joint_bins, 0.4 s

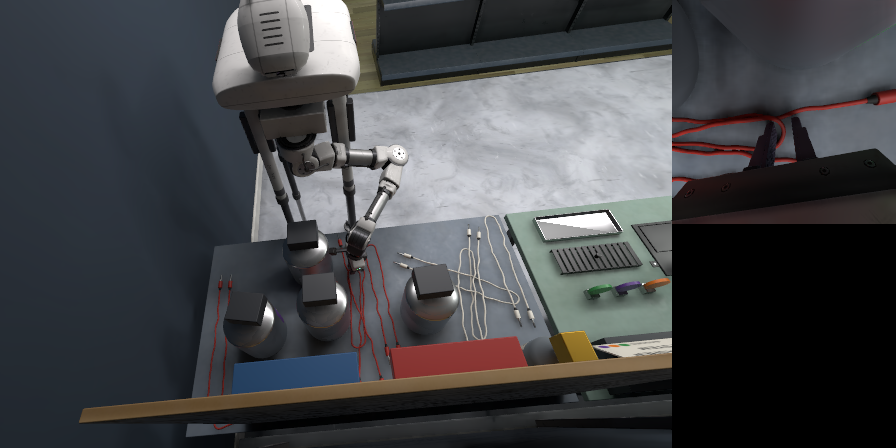R joints -105 73 111 134 -70 -81 47, 509 128 754, 3 -17 -99, -99 -17 0, 22. Torso joints 641. Base. Camera 1035 129 1910, -54 -3 -84, 8 99 -9

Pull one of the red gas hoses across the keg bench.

128 128 128 128 128 128 127 1 128 128 128 128
